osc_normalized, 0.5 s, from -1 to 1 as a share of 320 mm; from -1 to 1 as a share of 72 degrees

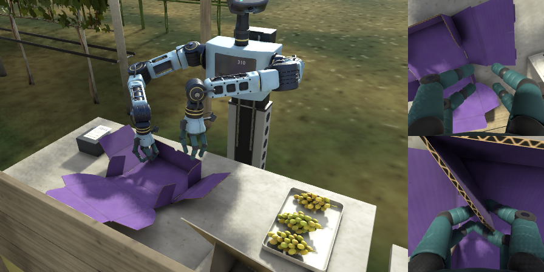R 502 -234 40, 6 1 -100, 4 100 1, 0, tips 16 6 123, 19 19 129, -19 2 123, -19 -8 126. L 571 49 221, 14 -2 -99, 46 89 4, 24, tips 18 31 131, 19 -10 125, -19 -7 129, -19 36 132. Base. Camera 1341 543 856, -73 -42 -53, -49 87 -1

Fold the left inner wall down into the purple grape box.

[0.000, -0.001, -0.001, 0.000, 0.000, 0.000, 1.00, 0.000, 0.000, 0.000, 0.000, 0.000, 0.000, 0.000, 0.000, 0.000, 0.000, 0.000, 0.000, -0.253, -0.234, -0.099, 0.053, 0.049, -0.612, 0.30, 0.000, 0.000, 0.000, 0.000, -0.020, 0.007, 0.000, -0.021, 0.002, 0.000, -0.013, 0.001, 0.000, 0.000, 0.001]
